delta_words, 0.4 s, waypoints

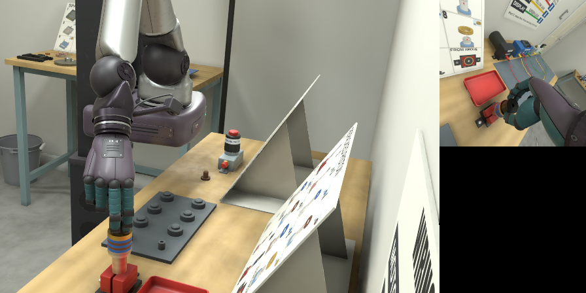R -130 398 723, 0 100 0, 18 0 -98, 28, tips 15 23 124, 24 65 126, 6 66 125, -10 40 62, -21 39 56. Base. Camera 536, 3 34 94, 100 -8 0

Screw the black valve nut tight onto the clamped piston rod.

R left 1 down 1 cw 21 close 15t502518496i498490497m500492497r500501496l500500497
